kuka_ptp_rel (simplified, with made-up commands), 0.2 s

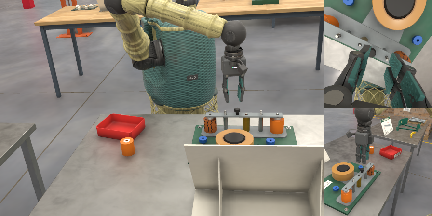R joints 137 16 50 91 -43 -74 64, 743 10 162, 0 -2 -100, -22 -98 2, 37. Torso joints 461. Camera 1928 -447 754, -89 14 -44, 20 97 -10

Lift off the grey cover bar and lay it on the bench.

PTP_REL {A1 0.82, A2 -1.62, A3 -0.78, A4 -0.76, A5 2.07, A6 0.48, A7 6.53}
SET_torso({t1 -1.0})
